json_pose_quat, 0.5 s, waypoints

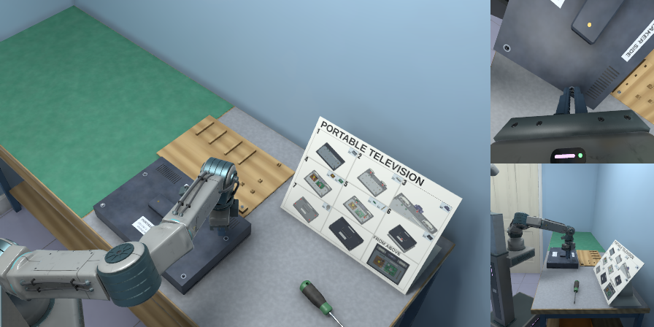R 115 -522 93, 0 0 -100, 94 -34 0, 8. Base. Camera -691 -348 1286, 63 -19 -75, -29 -96 -1
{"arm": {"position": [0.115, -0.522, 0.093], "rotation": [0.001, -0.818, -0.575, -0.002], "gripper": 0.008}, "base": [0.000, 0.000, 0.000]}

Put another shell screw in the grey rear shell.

{"arm": {"position": [0.111, -0.529, 0.079], "rotation": [0.004, -0.815, -0.579, 0.001], "gripper": 0.000}}
